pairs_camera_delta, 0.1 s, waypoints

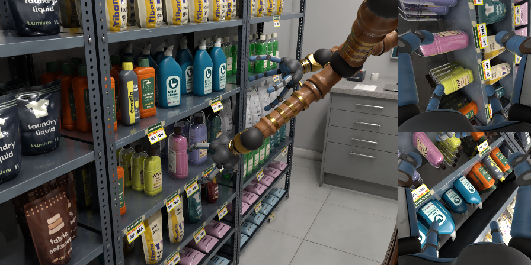R 250 -198 1571, -92 38 -6, -33 -86 -38, 195, tips 0 -110 178, 110 0 179, 0 110 179, -110 0 178. L 35 117 1551, -52 34 78, 81 50 32, 154, tips 0 87 179, 87 0 179, -1 -87 179, -87 0 179. Camera 1581, 0 -94 -33

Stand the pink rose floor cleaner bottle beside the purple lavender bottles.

R: position x=+0 y=+0 z=+0 thumb thumb_x=+0 thumb_y=+1 thumb_z=+0 index index_x=+0 index_y=+0 index_z=+0 middle middle_x=+0 middle_y=+0 middle_z=+0 ring ring_x=+0 ring_y=+0 ring_z=+0 | L: position x=+8 y=+0 z=-10 rotation rx=+0.1 ry=+0.0 rz=+0.0 grip=+1 thumb thumb_x=+0 thumb_y=+0 thumb_z=+0 index index_x=-1 index_y=+0 index_z=+0 middle middle_x=+0 middle_y=+0 middle_z=+0 ring ring_x=+0 ring_y=+0 ring_z=+0
